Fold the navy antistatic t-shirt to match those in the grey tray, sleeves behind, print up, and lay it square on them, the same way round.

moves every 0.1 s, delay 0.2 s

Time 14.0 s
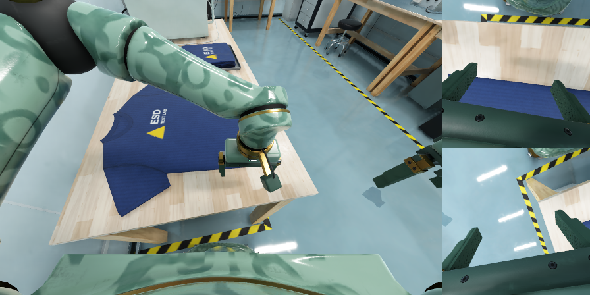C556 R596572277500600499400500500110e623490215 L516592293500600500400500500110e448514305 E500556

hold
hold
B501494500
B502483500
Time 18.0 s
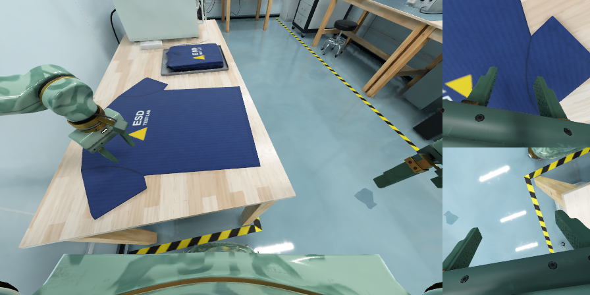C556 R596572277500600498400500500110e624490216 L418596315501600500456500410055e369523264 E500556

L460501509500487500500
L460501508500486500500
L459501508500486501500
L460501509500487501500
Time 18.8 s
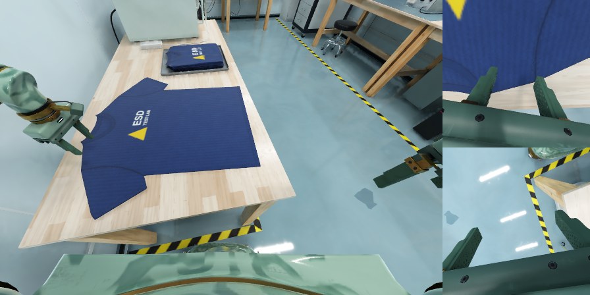C556 R596572277500600498400500500110e624490216 L382598322500600500496500400055e365528254 E500556

L477501505500492501500
L493500502
hold
hold
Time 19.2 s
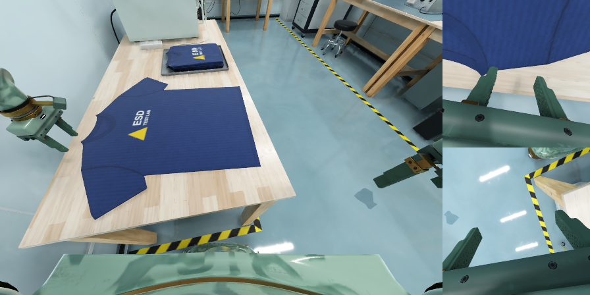C556 R596572277500600498400500500110e624490216 L372598325500600500508500400055e365529254 E500556

hold
R500500501500501501500
R500501503501504502500
R500503505502507504500e507512499
R499506508502511506500e513521499
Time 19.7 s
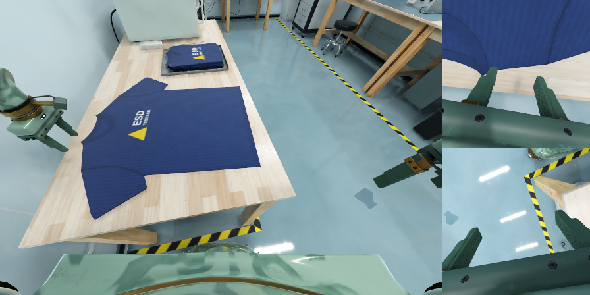C556 R596572277499600498400499503110e624491216 L372598325500600500508500400055e365529254 E500556

R498508512502514509500e515527501
R496510515502517511500e516532503
R494513518501519512500e517537507
R490516521499521513500e517542512
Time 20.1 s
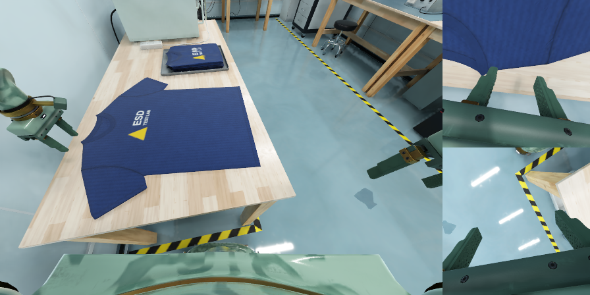C556 R595575282488599502403488520110e630502217 L372598325500600500508500400055e365529254 E500556

R486518524497522515500e515547517
R481519528495522515500e512548525
R474520530492520514500e508546534
R467521531490519513500
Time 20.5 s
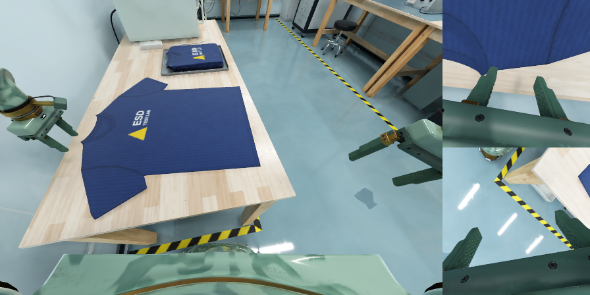C556 R590583292469595506419470550110e637522224 L372598325500600500508500400055e365529254 E500556

R462520532488518512500e497541546
R456519533487516509500e490535553
R451516532486514505500e484527558
R448514529485512501500e477519561
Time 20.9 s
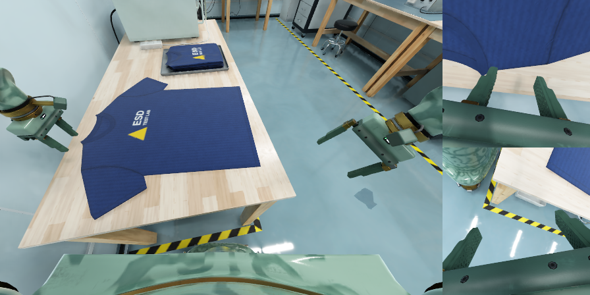C556 R572593308451587501446469578110e636541245 L372598325500600500508500400055e365529254 E500556

R448511526486511496500e471509562
R451509524488510492500e467501558
R454507522491510489500e464492554
R460505519494510487500e461487548
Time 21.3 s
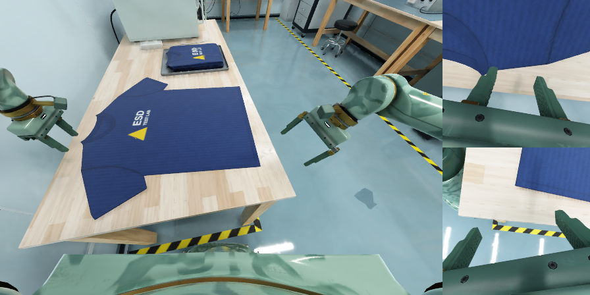C556 R550599320455589489459491591110e624546272 L372598325500600500508500400055e365529254 E500556

R465503518496510485500e460482542
R471501517499510484500e460477536
R477500517502510484500e462475529
R483498516503509485500e466477522
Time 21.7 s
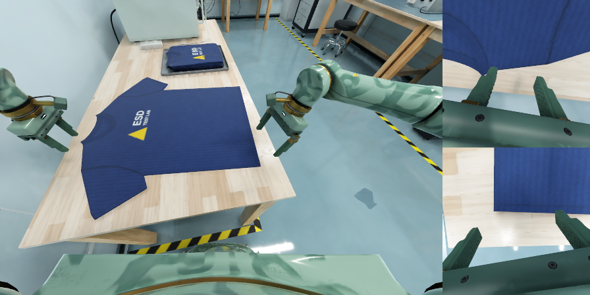C556 R534601328474596488473505596110e606538292 L372599325500600500508500400055e365529254 E500556

R487496515504508487500e469478517
R491496513505507489500e474481512
R494495511505506491500e479484508
R496496508504505494500e485488505
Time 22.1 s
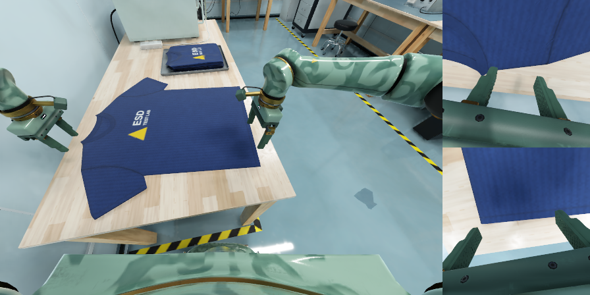C556 R529600335491599494485504599110e592528300 L372598325500600500508500400055e365529254 E500556

R498497504503503496500
hold
R500499500
hold
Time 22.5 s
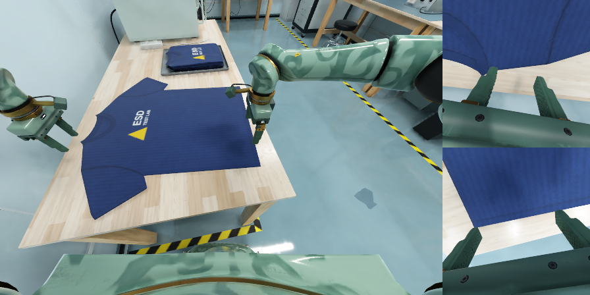C556 R528598338500600500492500600110e587525301 L372598325500600500508500400055e365529254 E500556

hold
R501508499500500500460 L501508500
R502516499500500500460 L502516500
R503519500500500500460 L502518500
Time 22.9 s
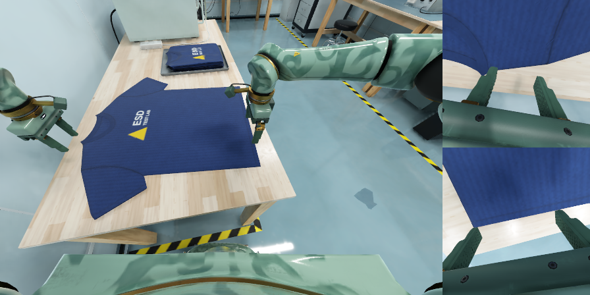C556 R528601338500600500492500600080e587525302 L372601325500600500508500400055e365529255 E500556

R503518500 L503517500
R502517500 L503518499500499499500
R502517500 L502517499
R502514500 L501513499
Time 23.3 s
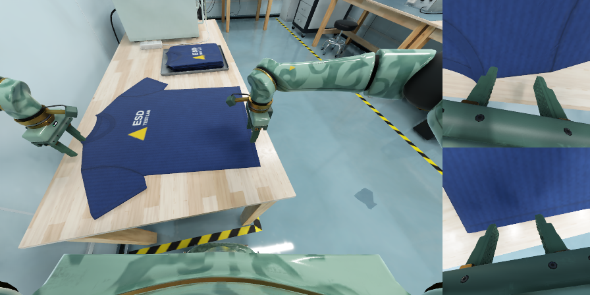C556 R529608338500600500492500600056e587530302 L373608325500600500509500400055e365531257 E500556

R501510499 L501509500
R500508499 L501508500
R500507500 L500508500
R500508500 L500508499
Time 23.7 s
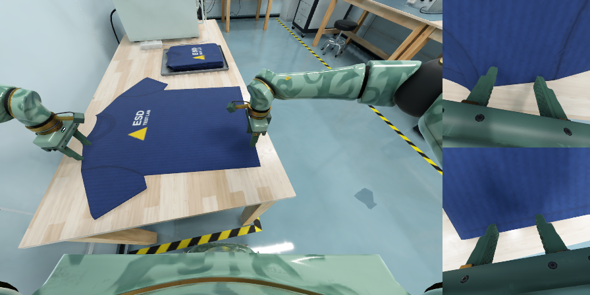C556 R529613338500600500492500600056e587533302 L373613325501600500509500400055e366532258 E500556

R500507499 L500506499
R500504499 L500503500
hold
L500500499
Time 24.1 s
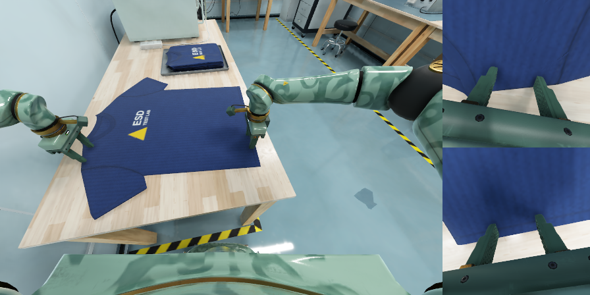C556 R529616338500600500492500600056e587535302 L373616325501600500509500400055e366533259 E500556

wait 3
R501499500 L501499499
hold
hold
R500499499 L500499500
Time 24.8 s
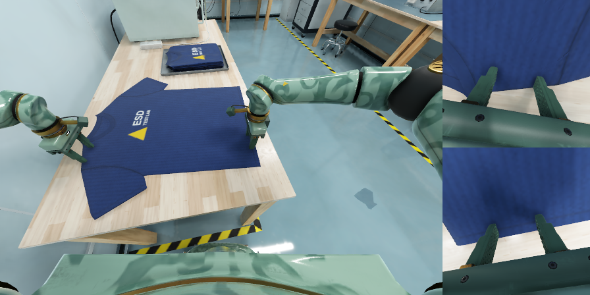C556 R529616338500600500492500600056e587535302 L373616325501600500509500400055e366533258 E500556

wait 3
R500501500 L500501499
R500503500 L500502499
R500503499 L500503500
R500502499 L500502500
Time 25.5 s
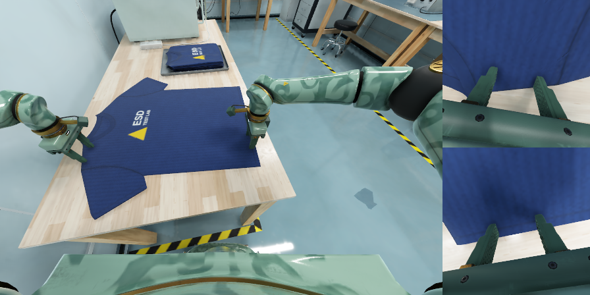C556 R529617338500600500492500600056e587536302 L373617325501600500509500400055e366533259 E500556

R500503499 L500502500
R500503500 L500502499
R500502500 L500502499
R500502500500500500497 L500503499
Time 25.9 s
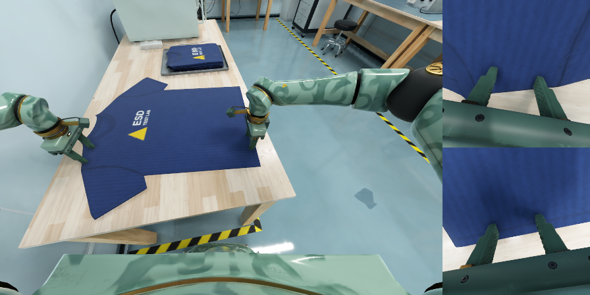C556 R529618338500600500492500600056e586536302 L373618325501600500509500400055e366533259 E500556

R500503500
R500503500
R500503499
hold
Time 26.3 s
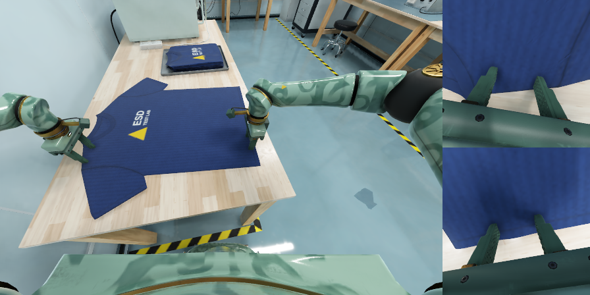C555 R529619338500600500492500600053e586537303 L373618325500600500509500400055e366534259 E500556

hold
R500503500500500500497 L500502499500500500497
hold
R501502499500500500497 L500502500499500500497
L500503500
R500503500500500500497 L500503499500500500497
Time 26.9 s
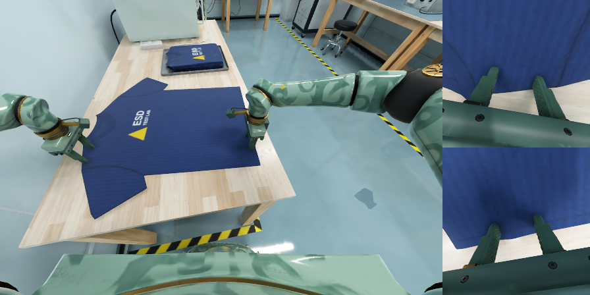C555 R529619338500600500491500600047e586537303 L373618325500600500509500400049e366534259 E500556

L500502499
R500502500500500500497 L500502499499500500497
L500503499
R501502499500500500497 L500503499500500500497
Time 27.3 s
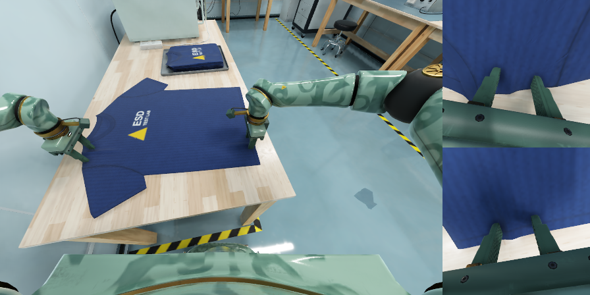C555 R529619338500600500491500600042e586537303 L373618325500600501509501400044e366534259 E500556

hold
R500503500500500500497 L500502499499500500497
hold
R501502500499500500497 L500503499500500500497
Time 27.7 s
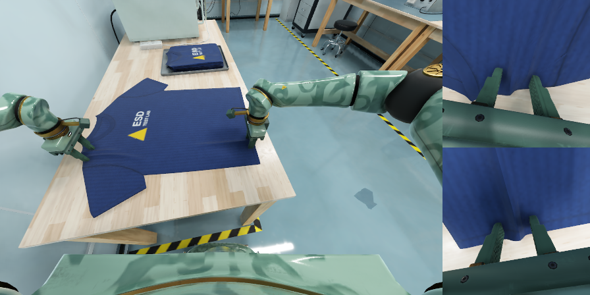C555 R529619338500600500491500600037e586537303 L373618325500600501509501400039e366534259 E500556

hold
R500503500500500500497 L500503498499500500497
hold
R500502499500500500497 L500502499499500500497
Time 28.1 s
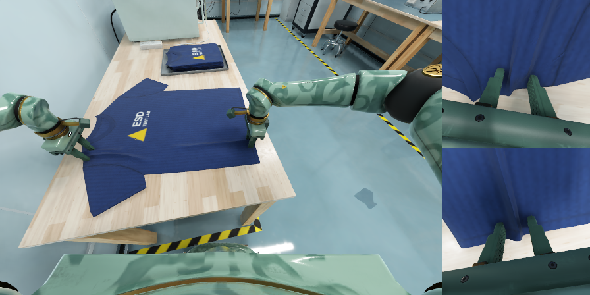C555 R529619338500600500491500600031e586537303 L373618325500600501509501400033e366534259 E500556

L500503499
R501503499500500500497 L500503499500500500497
hold
R500503500500500500497 L499503499499500500497
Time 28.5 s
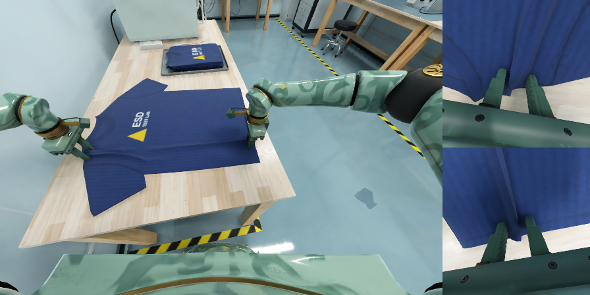C555 R529619338500600500491500600026e586537302 L373618325500600501509501400028e366534259 E500556

hold
R500503499499500500497 L500503499499500500497
hold
R501502500500500500497 L499503498500500500497
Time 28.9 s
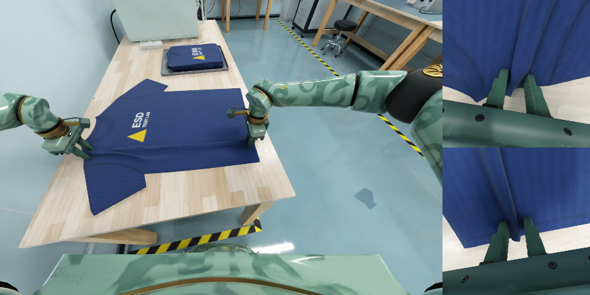C555 R529619338500600500491500600021e586537303 L373618325500600500509500400022e366534259 E500556

hold
R500503499500500500497 L500503498499500500497
L500503499
R501503499500500500497 L500503499499500500497
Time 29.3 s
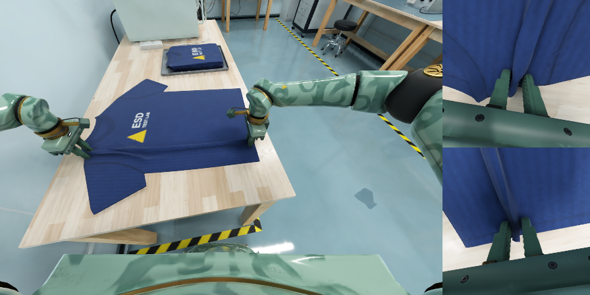C555 R529619338499600500491500600015e587537302 L373618325501600501509501400017e366534259 E500556

hold
R500503500499500500497 L500502499500500500497
hold
R501502499500500499497 L499503499499500500497
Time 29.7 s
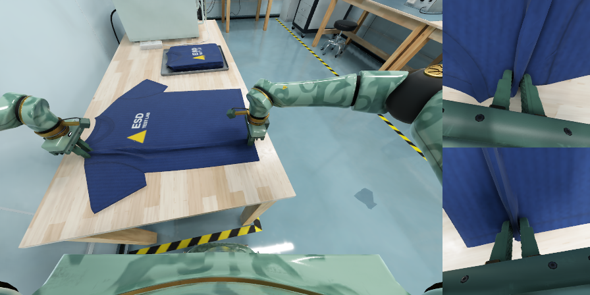C555 R529619338499600501491499600010e587537302 L373618325501600501509500400012e366534259 E500556

hold
R500503500 L500503498500500500497
hold
hold
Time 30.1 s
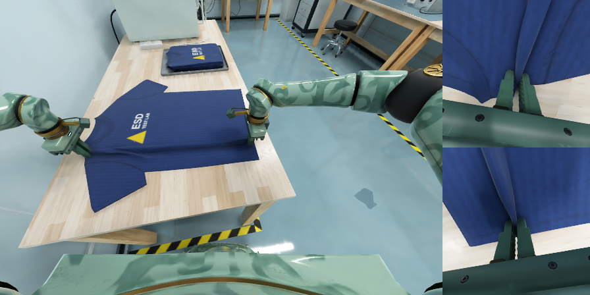C556 R529619338500600501491499600005e586537303 L373618325501600500509500400005e366534259 E500556

hold
hold
L499503499499500500500
hold
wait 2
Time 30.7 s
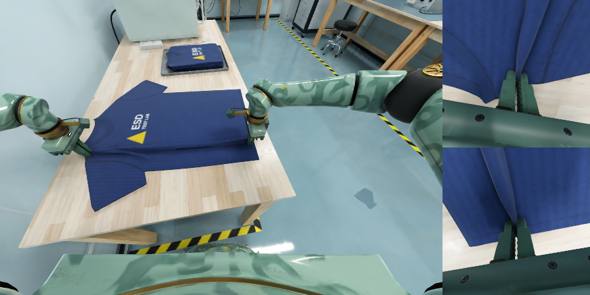C555 R529619338500600500491500600005e586537303 L373618325501600501509501400005e366534259 E500556

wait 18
R501501499 L500502499
R501497500499501500500 L499498499499500501500
R500491501 L499492500
R500483505 L499484505
R500479508 L499478508
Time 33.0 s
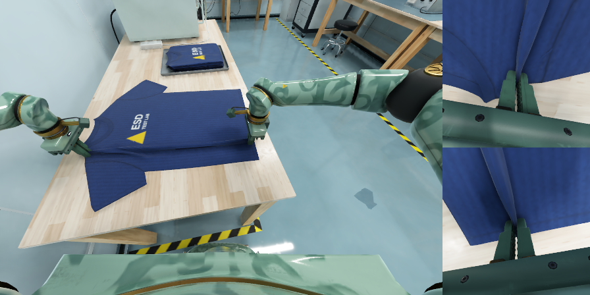C556 R529617338500600499492501600005e587535302 L373616325500600500509500400005e366533258 E500556

R500478510 L498477510
R500478510 L498478510
R500476510 L499478510
R500477509 L499477510
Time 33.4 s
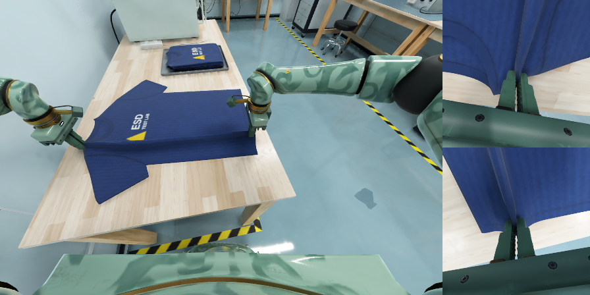C556 R529607343500600499492501600005e586530302 L373607329500600500509500400005e367530260 E500556

R500477510 L498477510
R499479509 L499479509
R500487505 L499487506
hold
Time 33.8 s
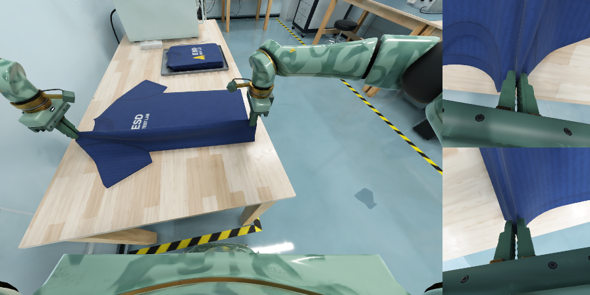C556 R529598347500600499492501600005e584525303 L372597334500600500509500400005e368527263 E500556

hold
hold
hold
hold
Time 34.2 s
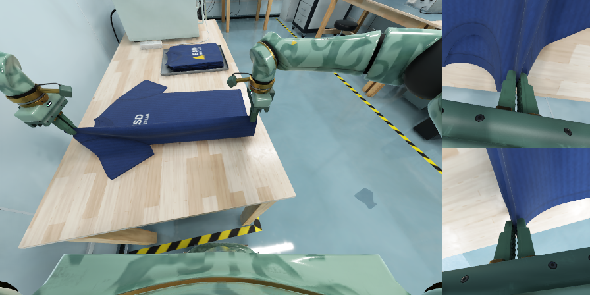C556 R529596347500600499492501600005e584524303 L372596334500600500509500400005e369527263 E500556

hold
R501501499
hold
R500500500
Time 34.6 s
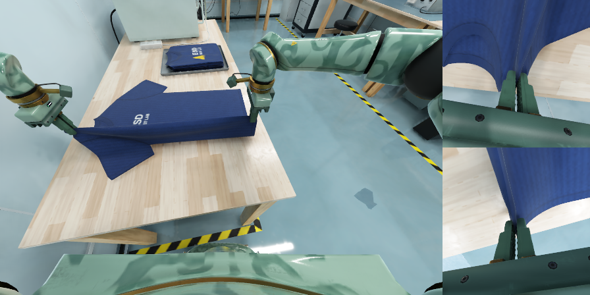C556 R529597347500600499492501600005e584525303 L372596334500600500509500400005e369527263 E500556

R500499500
hold
hold
hold
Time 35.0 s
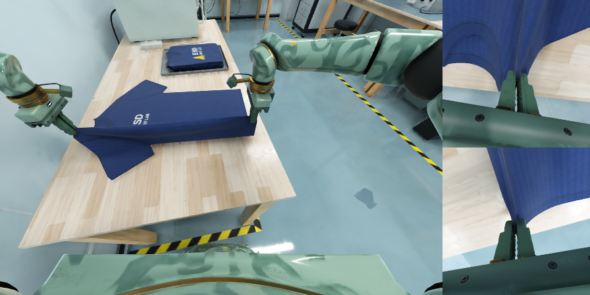C556 R529597347500600499492501600005e584525303 L372596334500600500509500400005e369527263 E500556

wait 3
R500498500 L500498500
R500490503 L500490503
R499482506 L500482506
R499479507 L500478508
R499479508 L499478508
R499478508 L499478508
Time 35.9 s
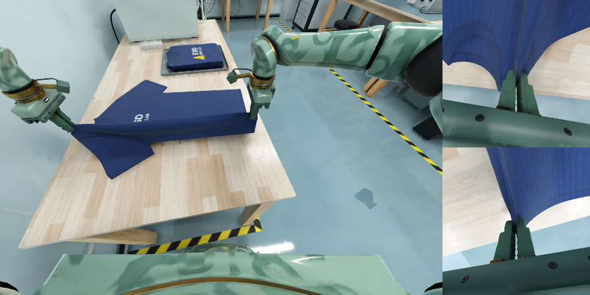C556 R529592349500600500492500600005e582521303 L372591336500600500509500400005e370525265 E500556

R500478508 L500479508
R500479507 L499479508
R499479507 L499479508
R499479507 L499479508500501501500
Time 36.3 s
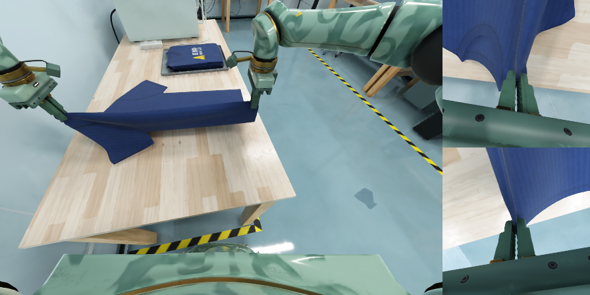C556 R529582353500600500492500600005e579517303 L372581340500600500509500400005e372521268 E500556

R499478508501499500500 L500478508
R499478508 L500478507
R499479507 L500479507
R499478507 L499479508
